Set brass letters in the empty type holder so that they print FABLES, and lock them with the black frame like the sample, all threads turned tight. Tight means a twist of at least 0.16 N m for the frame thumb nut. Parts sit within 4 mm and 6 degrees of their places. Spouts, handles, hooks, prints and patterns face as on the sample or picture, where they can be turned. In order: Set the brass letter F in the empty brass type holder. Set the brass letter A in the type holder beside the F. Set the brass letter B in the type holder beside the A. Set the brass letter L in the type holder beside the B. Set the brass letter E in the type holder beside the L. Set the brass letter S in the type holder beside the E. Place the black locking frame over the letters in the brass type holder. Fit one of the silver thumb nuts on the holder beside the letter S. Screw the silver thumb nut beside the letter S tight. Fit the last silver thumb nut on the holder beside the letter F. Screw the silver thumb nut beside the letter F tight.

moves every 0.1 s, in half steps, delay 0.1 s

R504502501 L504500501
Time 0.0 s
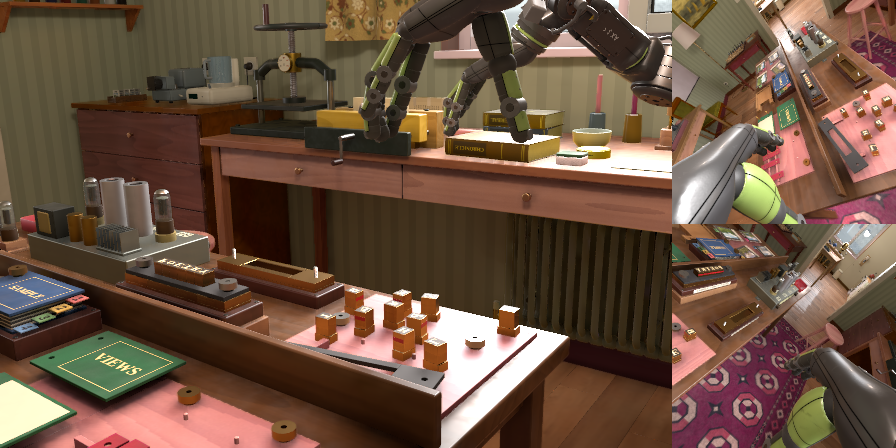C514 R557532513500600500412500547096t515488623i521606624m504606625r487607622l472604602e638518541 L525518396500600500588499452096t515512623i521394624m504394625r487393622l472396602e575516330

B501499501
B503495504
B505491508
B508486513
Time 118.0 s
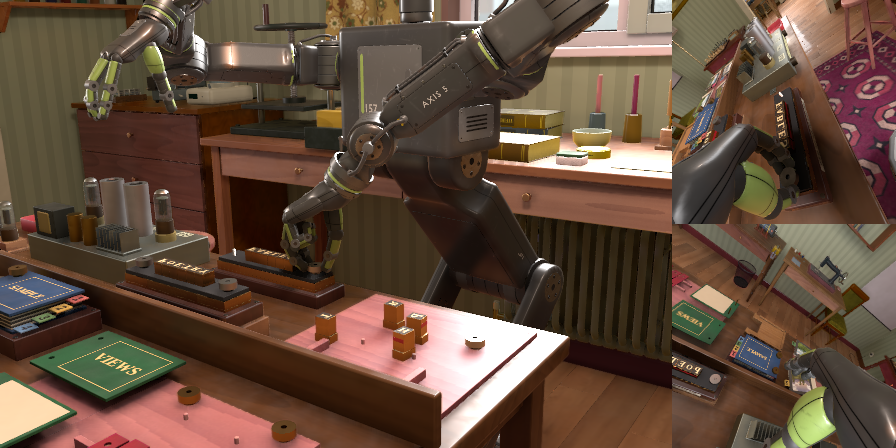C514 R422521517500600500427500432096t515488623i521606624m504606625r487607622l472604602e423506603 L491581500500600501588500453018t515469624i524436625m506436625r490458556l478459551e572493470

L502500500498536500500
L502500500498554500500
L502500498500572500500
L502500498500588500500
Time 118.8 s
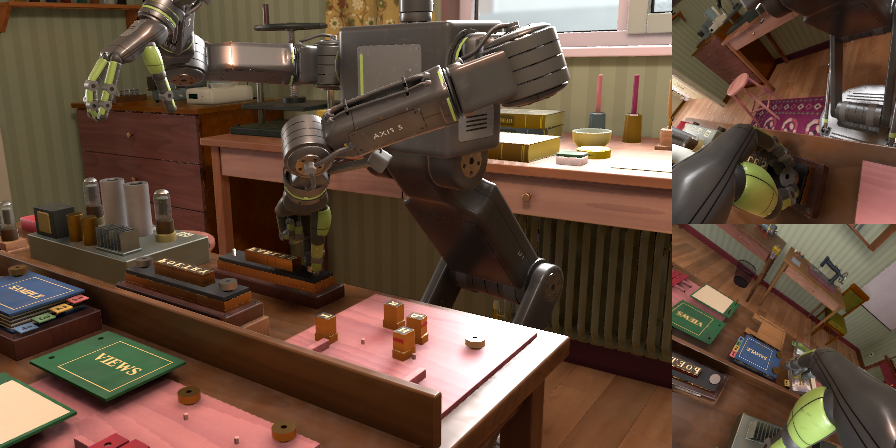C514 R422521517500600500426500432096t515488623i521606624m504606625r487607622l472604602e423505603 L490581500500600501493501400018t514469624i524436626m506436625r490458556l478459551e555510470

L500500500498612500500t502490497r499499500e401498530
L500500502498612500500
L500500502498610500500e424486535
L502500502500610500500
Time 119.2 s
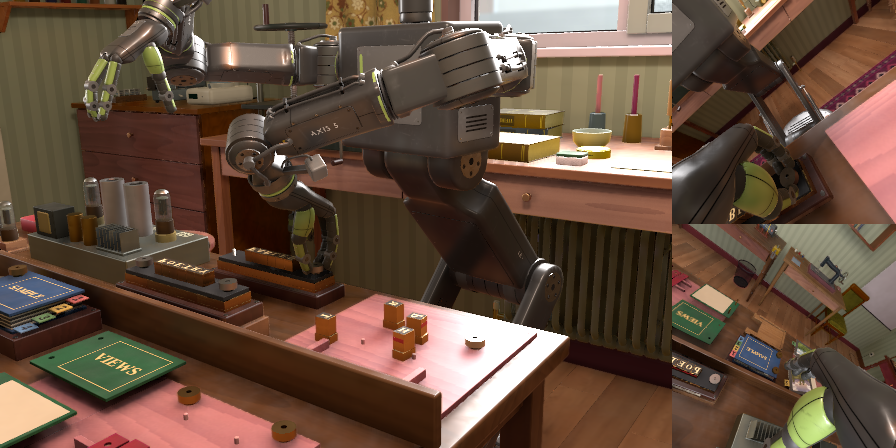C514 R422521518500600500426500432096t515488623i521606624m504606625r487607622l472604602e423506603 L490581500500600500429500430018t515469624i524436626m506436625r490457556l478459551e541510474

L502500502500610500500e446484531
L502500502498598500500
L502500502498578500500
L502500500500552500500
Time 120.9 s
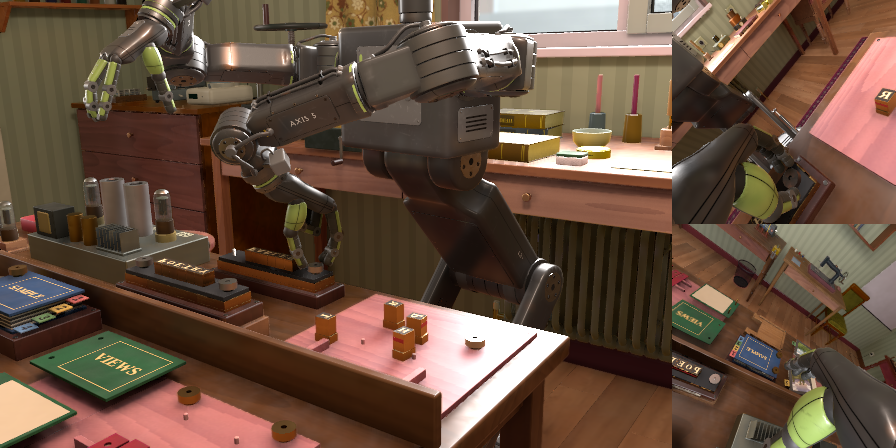C514 R422521518500600500426500432096t515488623i521606624m504606625r487607622l472604602e423506603 L490579500501600500423500436025t515473624i524433626m506433625r490459558l479460553e539509475

L504502501502394500500r500501505l500500502
L504502501502396500500r500501505l500500502e586492473
L504502501500396500500r500500502
L504500503500396500500r500500502l500500502
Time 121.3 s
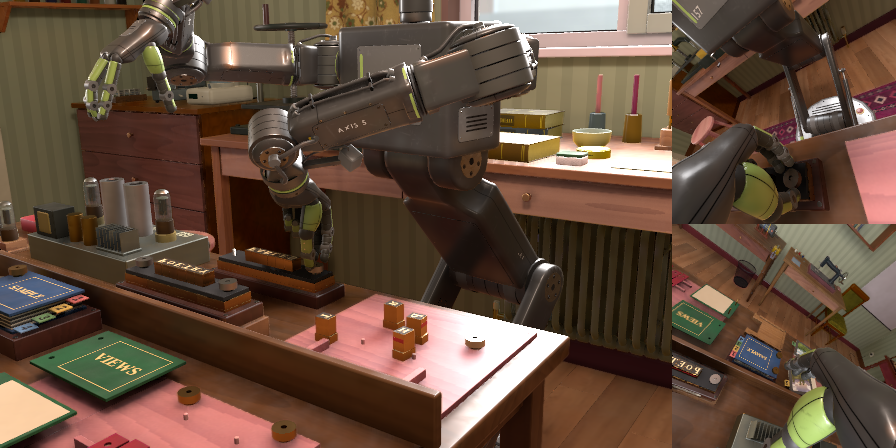C514 R422521517500600500426500432096t515488623i521606624m504606625r487607622l472604602e423506603 L490579500501600500481500402026t515473624i524433626m506433625r490460564l478461556e552508470

L504502503500396502500e587480490
L504502503500402502500l501500502
L501500504500412502500
L501502504500418500500e535452507
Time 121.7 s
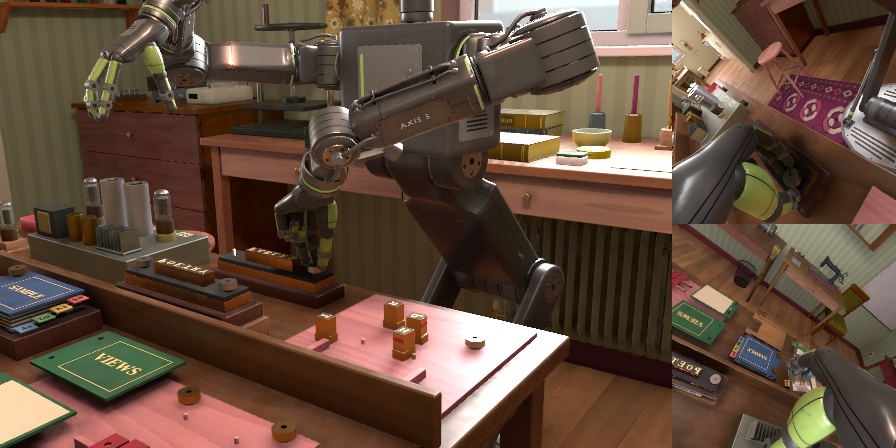C514 R423521517500600500427500432096t515488623i521606624m504606625r487607622l472604602e423506603 L491579500500600500560500420026t515474624i524433626m506433625r490460566l478461559e573503468

L499502504500434500500
L499500504500452500500
L499500504500460500500
L499502504500462500500e488456510
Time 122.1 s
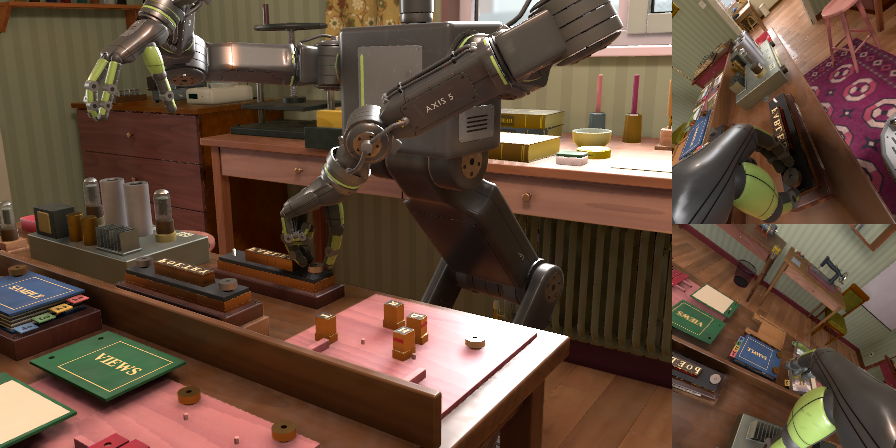C514 R422521517500600500426500432096t515488623i521606624m504606625r487607622l472604602e423506603 L491579500501600500589499453026t515474624i524433626m506433625r490460566l479461559e574492470

L501502504500462500500e497478506
L503502505500456500500e517520495
L501502504500446500500e531562487
L500502500500438500500e529582487
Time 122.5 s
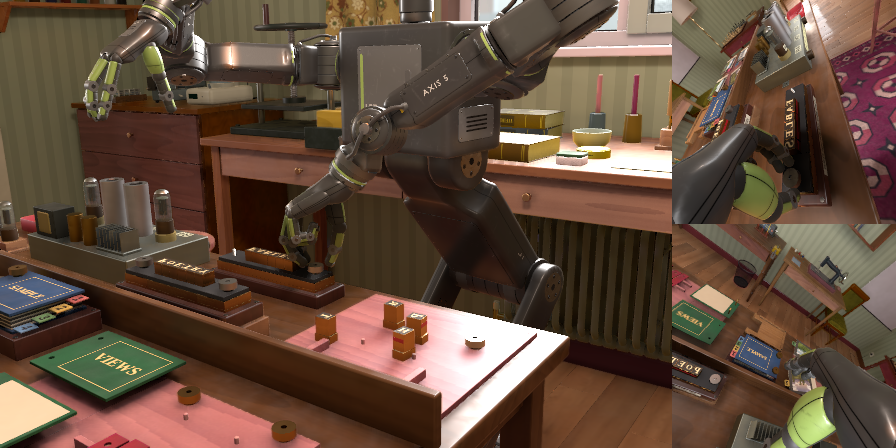C514 R422521518500600500426500432096t515488623i521606624m504606625r487607622l472604602e423506603 L491579501501600500598499482026t515474624i524433626m506433625r490460566l479461559e577496469

L500502498500432500500e514580490
L500500500498416500500
L500502502498402500500
L497502504498396502500
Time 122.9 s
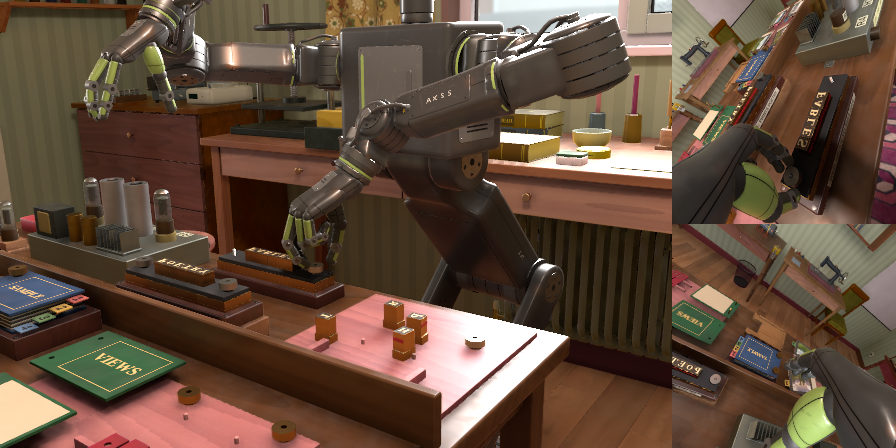C514 R423521517500600500427500432096t515488623i521606624m504606625r487607622l472604602e423506603 L491579500501600501593499537026t515474624i524433626m506433625r490460566l479461559e573510468

L497502504498394500500
L499502504498394500500e383508517
L499502504498394498500e388504524
L499506504500396498500e395486531
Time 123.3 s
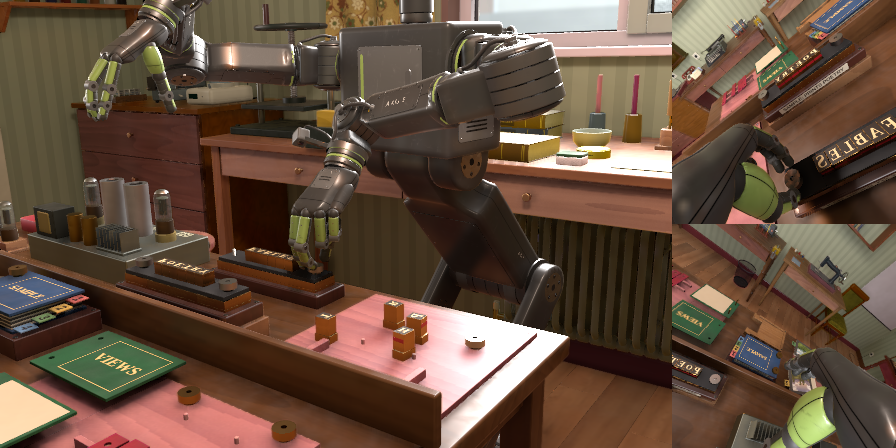C514 R422521517500600500426500432096t515488623i521606624m504606625r487607622l472604602e423506603 L490579501500600501549499587026t515474624i524433626m506433625r490460566l479461559e556513469

Re500496500 L501510504500400498500e404460537
L500510502498416498500e422446536
L500508500498438498500e451464525
L502506500500466500500e477486514
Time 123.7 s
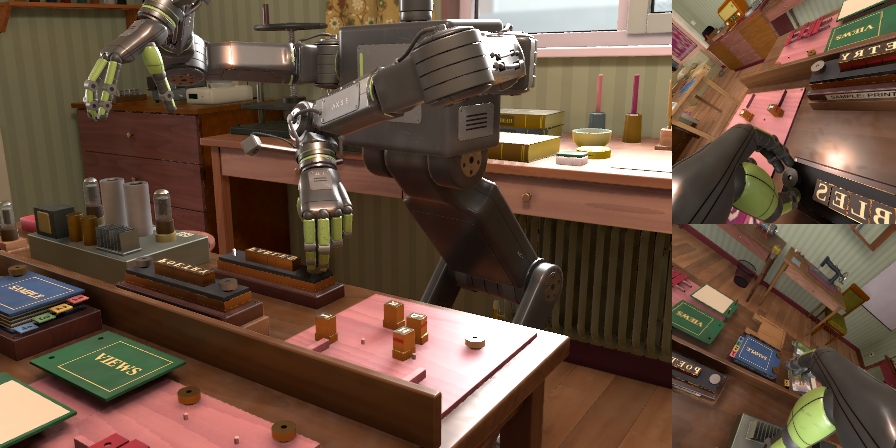C514 R422521518500600500426500432096t515488623i521606624m504606625r487607622l472604602e423506603 L490581501500600500475500597026t515474624i524433626m506433625r490460566l479461559e535507478

hold
hold
hold
L502502500500508500500t500495500i500506500m500505500
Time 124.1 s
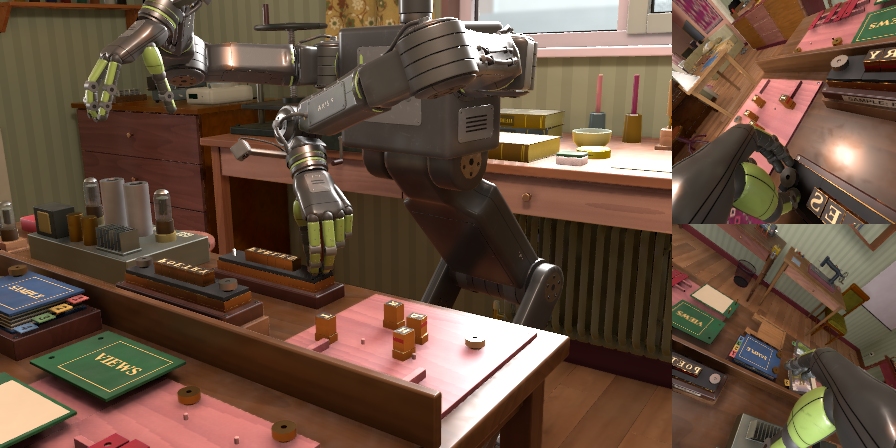C514 R422521518500600500426500432096t515488623i521606624m504606625r487607622l472604602e423506603 L490581501500600500465500594026t515474624i524433626m507433625r490460566l479461559e534506478

L502502500500516500500
L502502500500526500500t500495500i500507500m500505500
L502502502500536500500t501497499i499503499m500501499
L502502502500554500500t501493498i499504498m500503498r500500498l500500499
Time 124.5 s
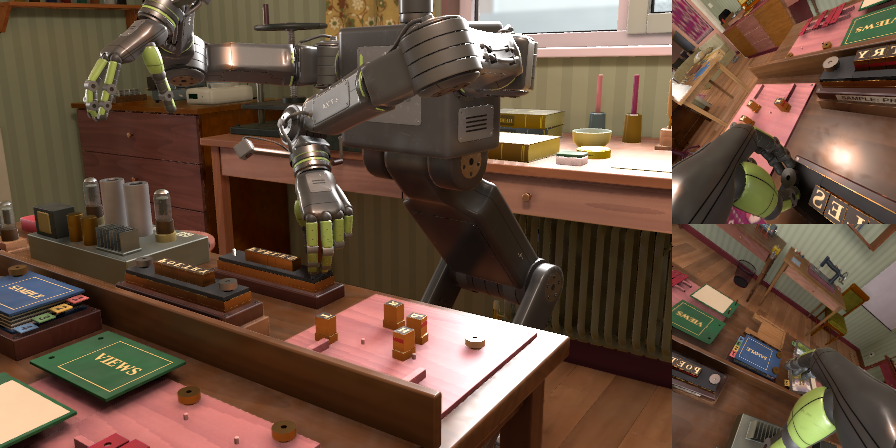C514 R422521518500600500427500432096t515488623i521606624m504606625r487607622l472604602e423506603 L490581501500600500479500598020t515471625i524437627m507436626r490460566l479461559e536505477

L502502502500572500500t501489496i499506497m500505497r500500497l500500497e539474485
L502502500500590500500t501488497i499507498
L502502500500602500500t500489497r500500497l501499498e582470475
L504500501500606502500r500500497l501499498
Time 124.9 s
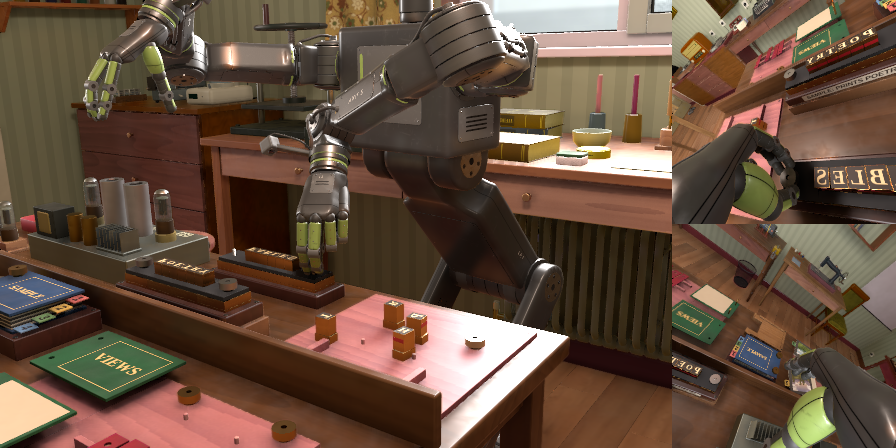C514 R422521518500600500426500432096t515488623i521606624m504606625r487607622l472604602e423506603 L490581501501600500536499593018t515470624i524437626m507437625r490460564l478461556e549500472

L504500501500606500500l501499498e614496476
L504502501500608500500r500500497l500500498
L502502500500608500500
L502502500502596500500r500499497l500500498e556460504
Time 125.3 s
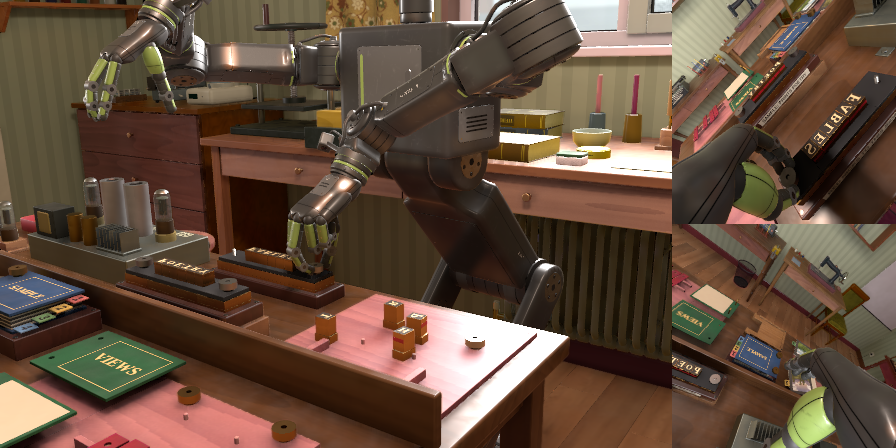C514 R422521517500600500426500432096t515488623i521606624m504606625r487607622l472604602e423506603 L491581501501600500592499540018t516469624i524436626m507436625r490460560l479460554e571499469

L502502502502584500500
L502502502502574500500
L502500500502556500500t500491498i499508498r500499498l500499499e472438519
L500500500500536500500e482470511
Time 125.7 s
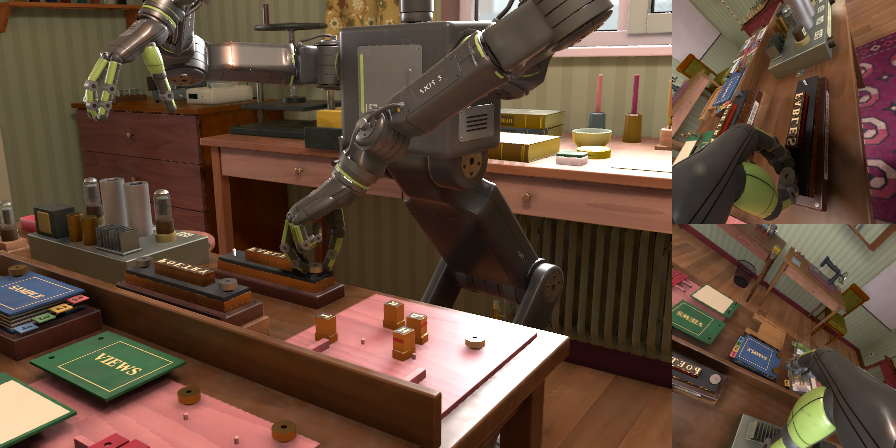C514 R422521517500600500426500432096t515488623i521606624m504606625r487607622l472604602e423506603 L491581500501600500598499480018t515469624i524436626m507436625r490459558l479459552e570487472

L500502500500528500500e496496501
L500502500500528500500r500499499l500499499
L502502502500530500500
L502500500500530500500
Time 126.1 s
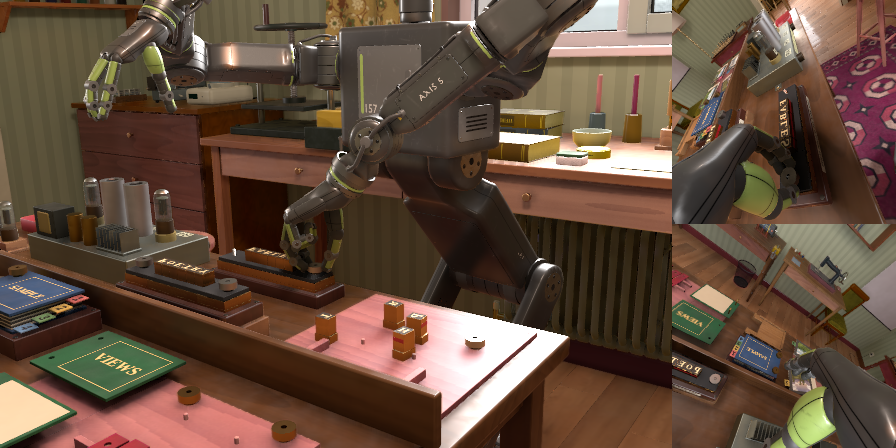C514 R422521518500600500427500432096t515488623i521606624m504606625r487607622l472604602e423506603 L491581500500600500591500459018t515469624i525437626m507436625r490458556l478458551e571491470

L502500500500530500500
L502502500500538500500
L502502500500558500500
L502500498500576500500
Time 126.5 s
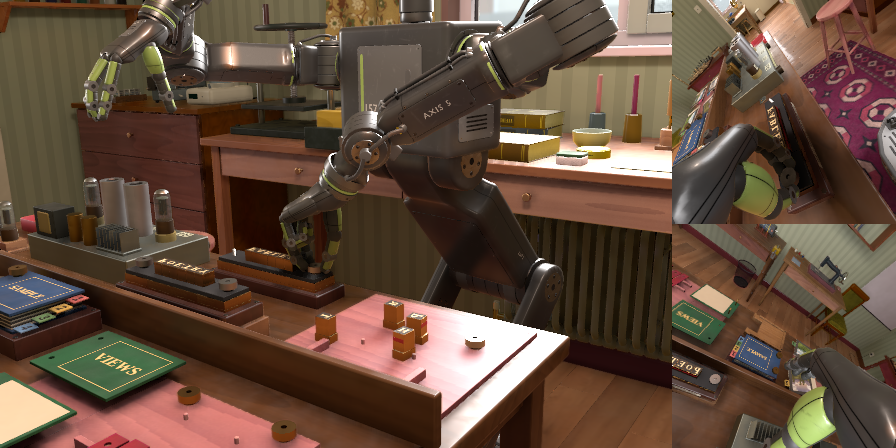C514 R422521518500600500426500432096t515488623i521606624m504606625r487607622l472604602e423506603 L491581500500600500577500437018t515469624i525437626m507436625r490458556l478458551e573502468

L502500498500590500500e447536498
L502502500500604500500
L500502500498610500500e406514511
L500500500498612500500
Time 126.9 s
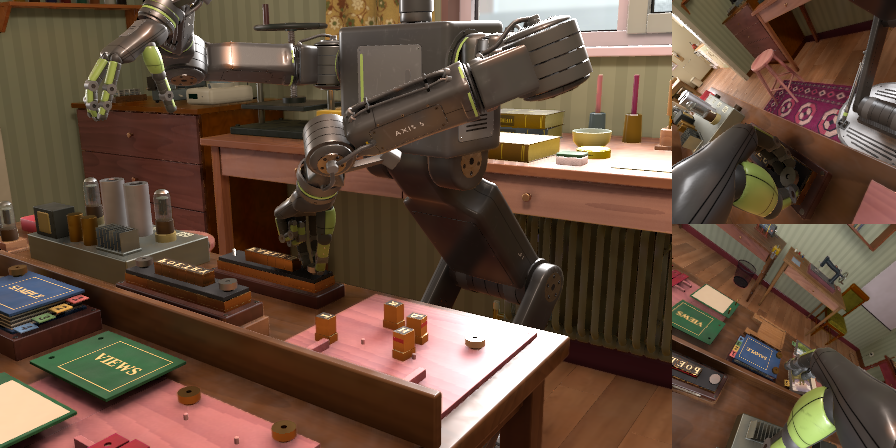C514 R422521517500600500426500432096t515488623i521606624m504606625r487607622l472604602e423506603 L490581500500600500519500402018t515469624i525436626m507435625r490458556l478458551e559509469

L500500500498612500500e398502526
L500502500500610498500
L500500502498610500500e417494533
L502500502498610500500
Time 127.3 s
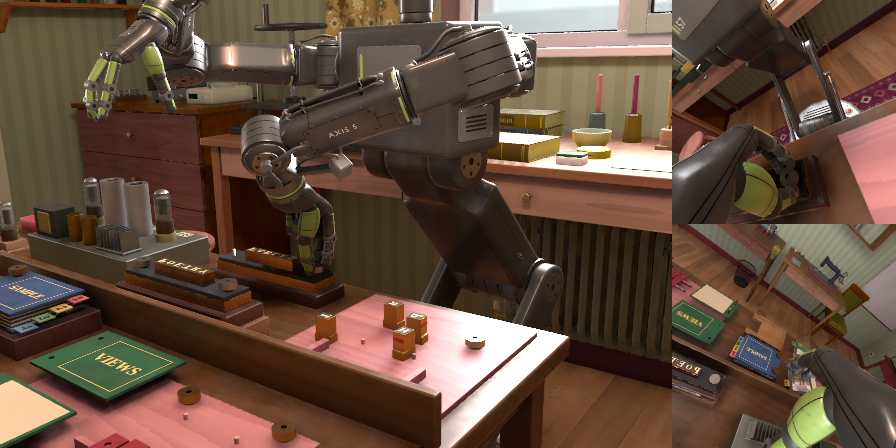C514 R422521518500600500426500432096t515488623i521606624m504606625r487607622l472604602e423506603 L490581500500600501442501419018t515469624i525437626m507436625r490458556l478458551e540510475

L502500502498610500500e437486533
L502500502500608500500
L502500502500596500500e465480522
L502500502500576500500
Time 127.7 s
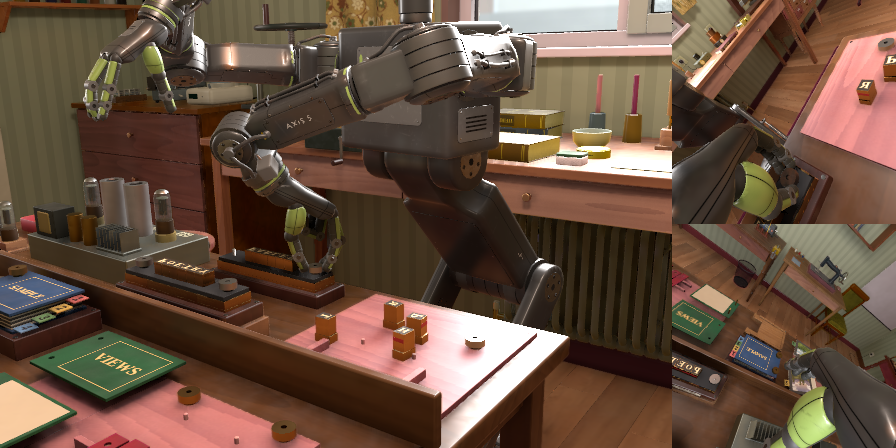C514 R422521518500600500427500432096t515488623i521606624m504606625r487607622l472604602e423506603 L490581500500600500401500486018t515470624i524437626m507436625r490458556l478458551e530507480

L502500500500546500500
hold
hold
L500500500498492500500t501491497i498506498m500504499
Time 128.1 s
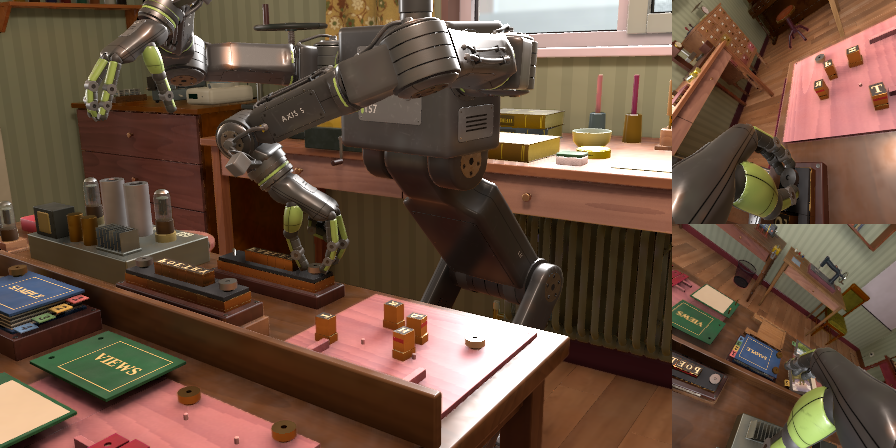C514 R422521518500600500427500432096t515488623i521606624m504606625r487607622l472604602e423506603 L490581500500600501401500514018t515470624i524437626m507436625r490458556l478458551e529506481

L500500500498482500500t500496499i499503499m500502500
L502496500500460500500t500501500i500499500m500499500
L502492500502436500500t500503500i500498500m500498499e514500490
L502490500500416500500t501504500i500496500m500497499e525500484
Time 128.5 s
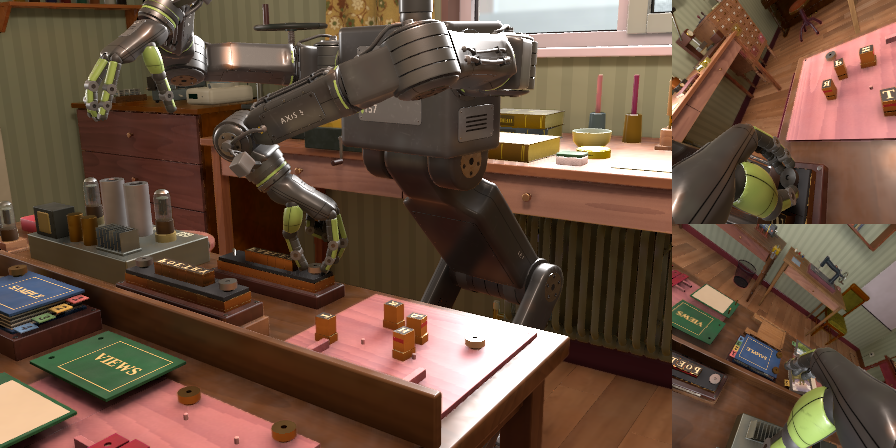C514 R422521518500600500426500432096t515488623i521606624m504606625r487607622l472604602e423506603 L490581500501600500400501493021t514471624i524436626m507435626r490458556l478458551e530507480

L502492500500402502500t501503500i500497500e539502477
L502496498500396502500i500497500m500499500r500501502l500502502e552506471
L504500499500396500500r500501504l500501503
L504502499502396500500i500500499l500501504e573506469
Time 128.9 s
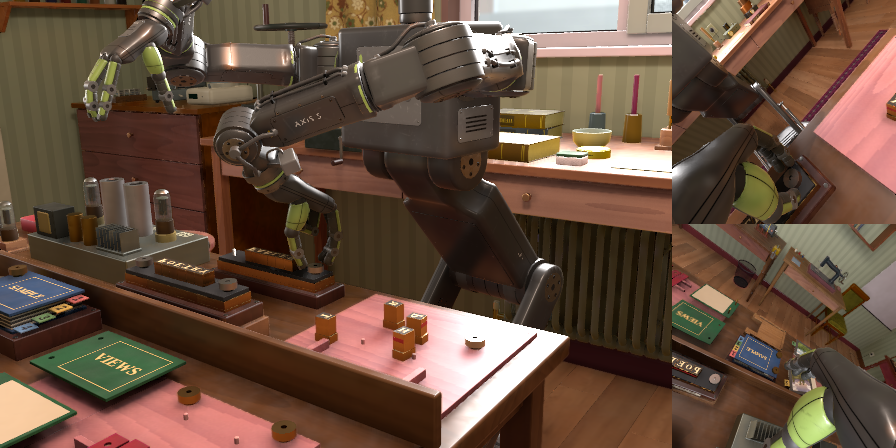C514 R422521518500600500426500432096t515488623i521606624m504606625r487607622l472604602e423506603 L490579500500600499430500429027t515474624i524432626m507432625r490458557l478459552e541509474

L504504501502396500500r500501506
L504502501500396500500l501502504e586492475
L504502503500396500500r500501505l501501504
L504500503500394502500t500499500r500500502l501501503e590482486
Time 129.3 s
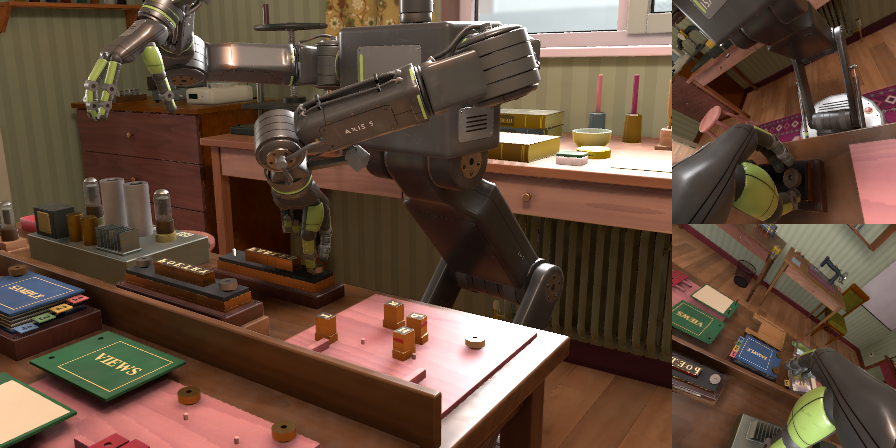C514 R422521517500600500426500432096t515488623i521606624m504606625r487607622l472604602e423506603 L490579500501600500499500400027t515474624i524433625m507432625r490460564l478460557e559508469

L504500503500396502500r500500502l500500502
L504500503500406500500e569468499
L502502502500416500500l500500501
L499502504500426502500e527448507
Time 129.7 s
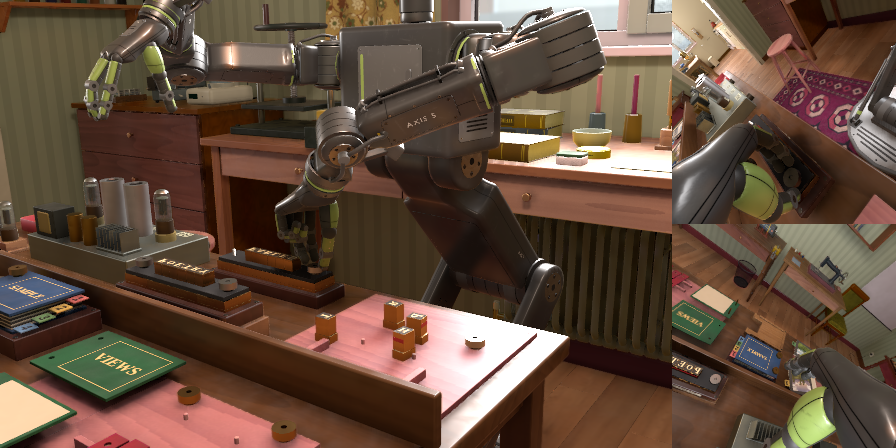C514 R423521517500600500427500432096t515488623i521606624m504606625r487607622l472604602e423506603 L491579500501600500560499420026t515473624i524433625m507432625r490460566l478461559e572504468

L499502506500444502500
L499500504500458500500
L499500504500462500500
L501502504500460500500e490462510
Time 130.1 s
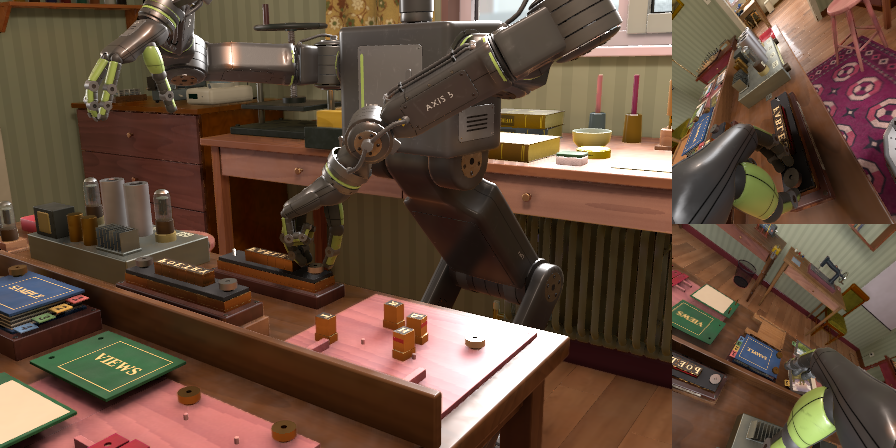C514 R422521517500600500426500432096t515488623i521606624m504606625r487607622l472604602e423506603 L491579500500600500588500453026t515473624i524433625m507432625r490460566l478461560e574494470

L503502505500460498500e510498500
L503504505500452498500e531548487
L502502502500442500500e533576486
L500502498500436502500e522580490
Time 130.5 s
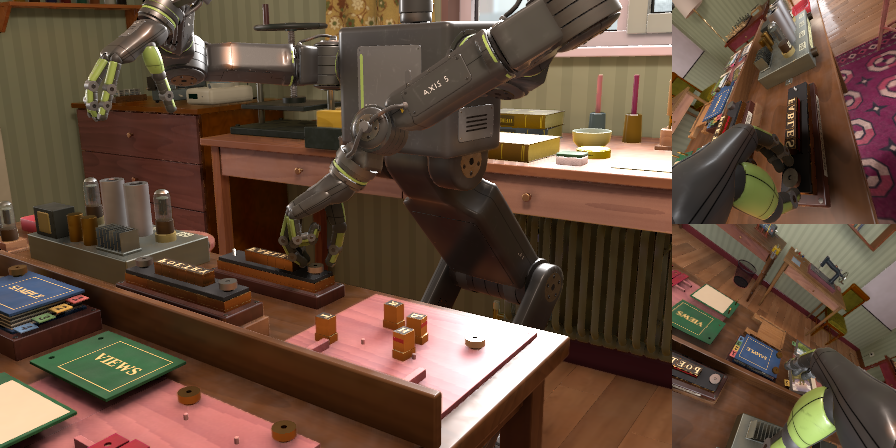C514 R422520518500600500427500432096t515488623i521606624m504606625r487607622l472604602e423506603 L491579501501600500599499488026t515473624i524433625m507432625r490460566l478461560e578499469

L500502500498424500500e498574491
L500500502498408500500
L497500504498398502500
L497500504498396502500e397518505
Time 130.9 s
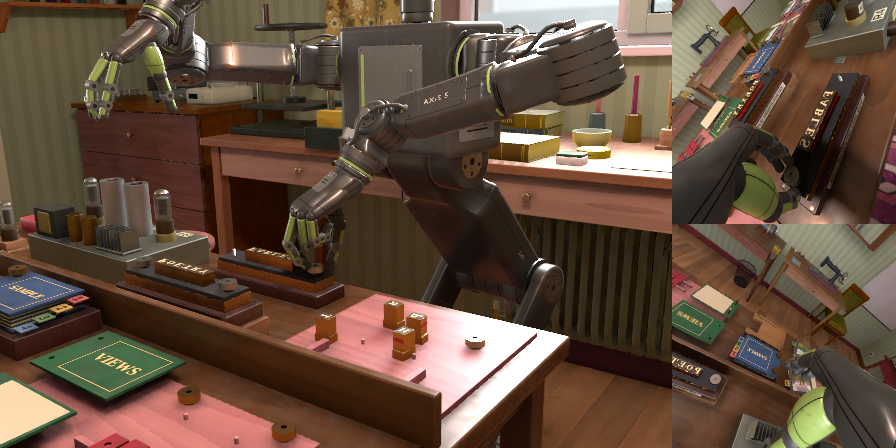C514 R423521517500600500426500432096t515488623i521606624m504606625r487607622l472604602e423506603 L491579500501600500589499546026t515473624i524433625m507432625r490460566l478461560e571512468

L497502504500396500500e386506513
L497502504500394498500e384504521
L499506504498394498500e391502527
Re500496500 L501508504498396498500e396476536
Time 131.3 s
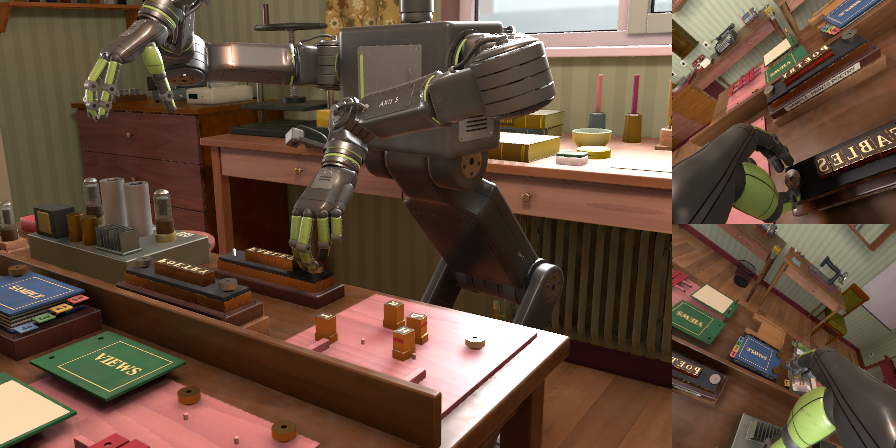C514 R422521517500600500426500432096t515488623i521606624m504606625r487607622l472604602e423506603 L490579501499600501531499595026t515473624i524433625m507432625r490460566l478461560e548514472

L499510504498408498500e414450535
L500510502498426498500e433452534
L502508500500452498500e466476518
L502502500e488492508
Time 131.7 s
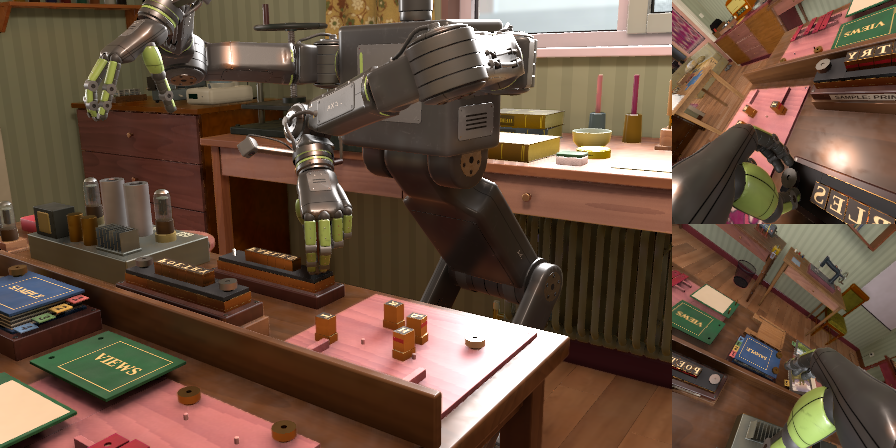C514 R422521518500600500426500432096t515488623i521606624m504606625r487607622l472604602e423506603 L490581501500600500470500595026t515473624i524433625m507433625r490460566l478461560e534507478

L502500500500496500500
hold
Lt500499500
L500502500500504500500t500495500i500504500m500504500
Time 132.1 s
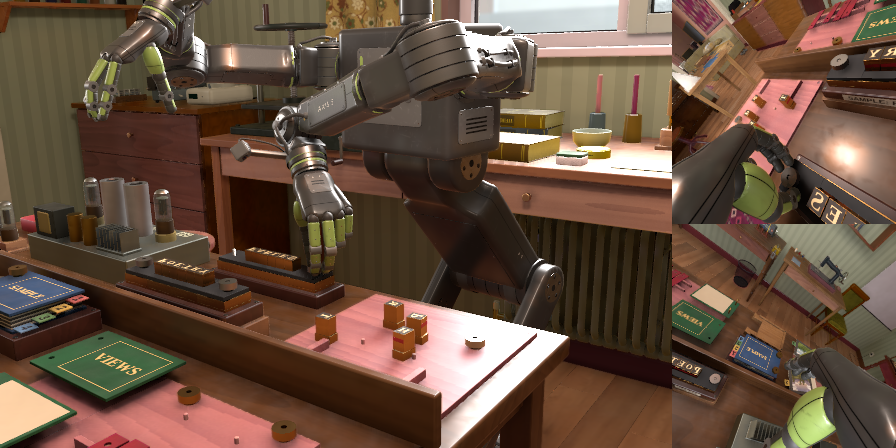C514 R422520518500600500427500432096t515488623i521606624m504606625r487607622l472604602e424506603 L490581501501600500466500594026t515473624i524433625m507433625r490460566l478461560e534507478

L500504500500510500500
L502502500500522500500t500496500i499504500m500504500
L504502501500532500500t500501500i499504500m500499500
L504502501500548500500t500499499i499500500m499500500
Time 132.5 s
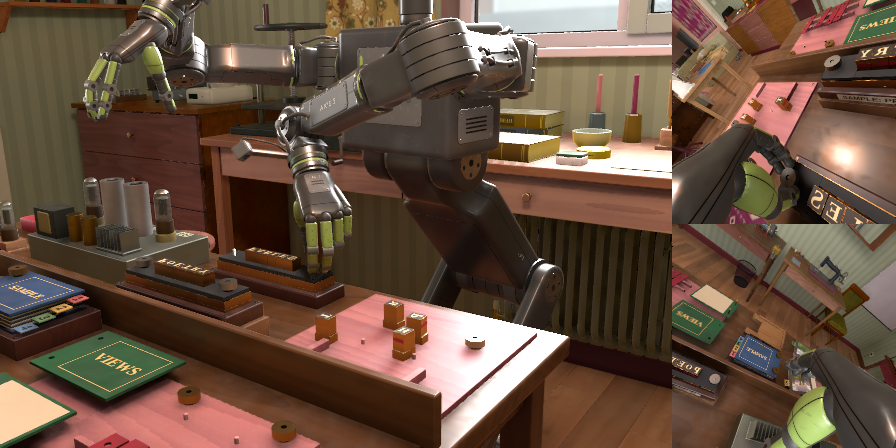C514 R422521518500600500427500432096t515488623i521606624m504606625r487607622l472604602e424506603 L490581501501600500477500597020t515471625i524436625m507436625r490460566l478461560e536506477

L502502500500564500500t500494498i500501499m499502499r500500499l500500499e535474484
L502502502500582502500t500490498i500503499m500504499r500500497l501500497
L504502501500598502500t500492498m500503499e578468472
L504502499500606500500t500492498m500503499r500500497l501500497
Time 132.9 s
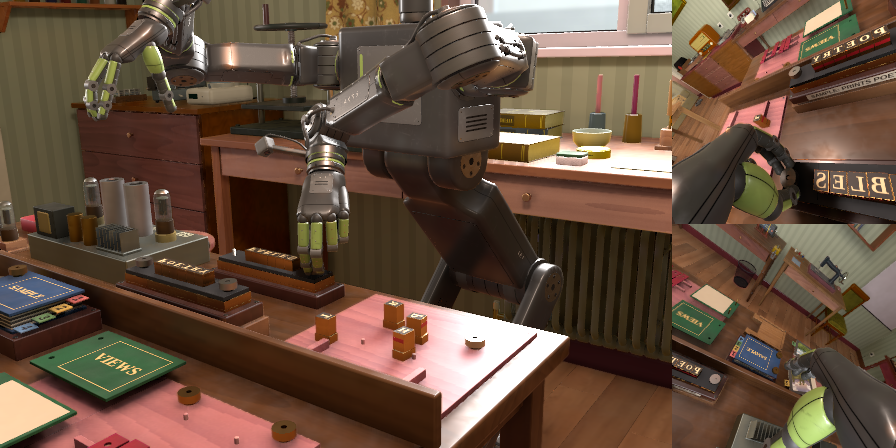C514 R422521518500600500426500432096t515488623i521606624m504606625r487607622l472604602e423506603 L490581501500600500528500596019t515469624i524436625m506436625r490460564l479461558e547501473

L504502499500606500500t500491498i499504499m500504499r500500497l500500498
L502502498500606500500t500490497i499505498l500500498e615496481
L502502498502608500500t500489497m500505498r500500497l500499498
L502502498502602500500l501499498
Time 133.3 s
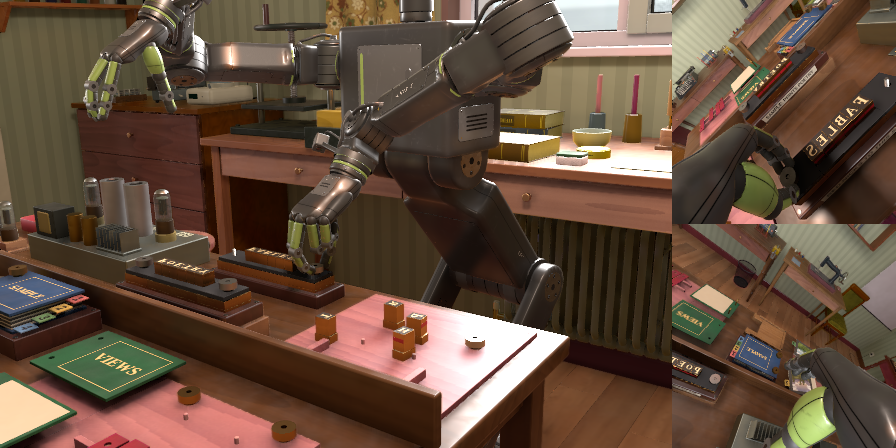C514 R422521518500600500426500432096t515488623i521606624m504606625r487607622l472604602e423506603 L491581501501600500583499556018t516469624i524436625m506436625r491460561l479461555e564500469

L502502500502590500500t499490497i499506499r499500497l500499498e531446510
L502502502502582500500l500499498
L500500500502564500500e470428521
L500500500500542502500t501492498m500507498r500499499l500499498e479462512
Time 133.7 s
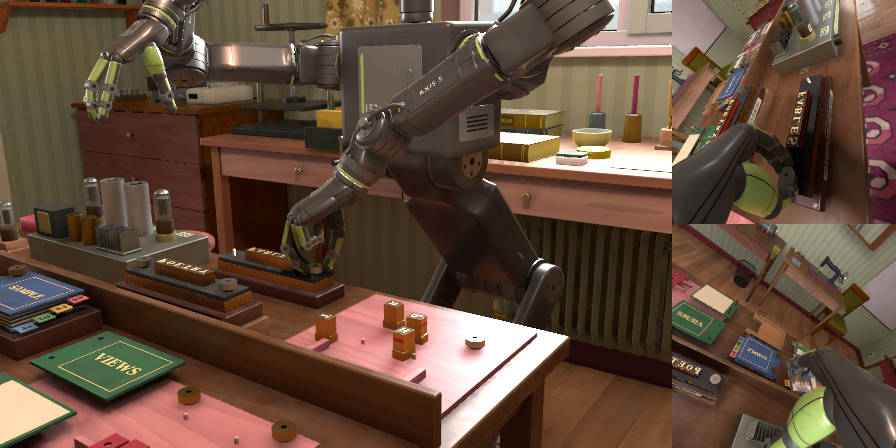C514 R422521517500600500426500432096t515488623i521606624m504606625r487607622l472604602e423506603 L491582500501600500599499483018t514468624i524436625m506435625r490460558l479459552e570487472

L500500500500530502500e493490505
L500502500500528500500
L500502500498530500500t500490497r500499499
L500500502498530500500
